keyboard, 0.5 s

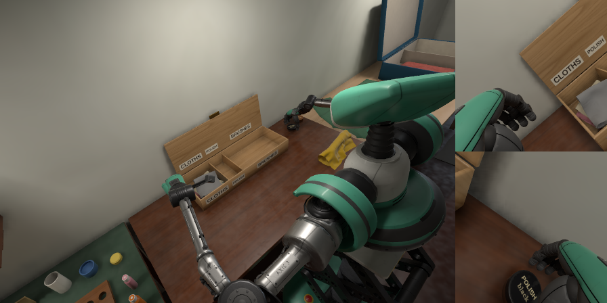R 265 861 1174, -1 100 1, -57 -1 82, 76, tips 15 2 124, 21 93 125, 4 93 125, -12 94 122, -28 95 107. L -276 664 564, -15 95 26, 48 30 -83, 49, tips 15 -14 124, 21 -79 125, 4 -79 125, -13 -79 121, -28 -82 109. Base. Camera 1692, -10 65 75, 99 15 0

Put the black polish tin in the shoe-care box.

R> d1 f8 x1 thumb 0 -2 0 ring 0 -1 0 little 0 -2 0
